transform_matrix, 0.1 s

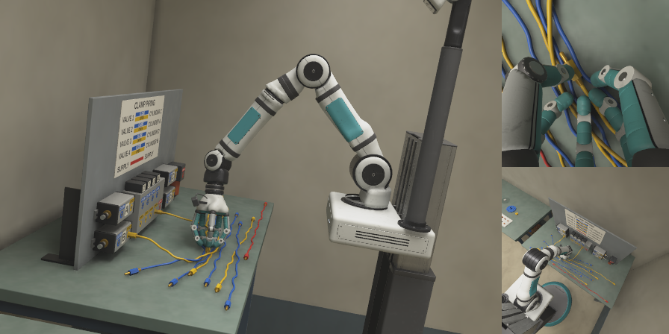R 517 95 20, -7 30 -95, 19 -93 -31, 24, tips 0 -35 147, 23 -8 147, 8 9 148, -9 9 147, -24 -7 147. Base. Camera 285 1620 565, 9 -98 -19, -98 -12 15
matrix: 0.979 0.194 -0.067 0.517 0.205 -0.932 0.298 0.095 -0.005 -0.305 -0.952 0.020; gripper: 0.024; thumb: 0.000 -0.035 0.147; index: 0.023 -0.008 0.147; middle: 0.008 0.009 0.148; ring: -0.009 0.009 0.147; little: -0.024 -0.007 0.147
base: 0.000 0.000 0.000

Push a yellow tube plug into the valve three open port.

matrix: 0.979 0.194 -0.066 0.517 0.204 -0.932 0.299 0.095 -0.003 -0.306 -0.952 0.019; gripper: 0.006; thumb: 0.000 -0.036 0.147; middle: 0.004 0.005 0.146; ring: -0.004 0.006 0.146
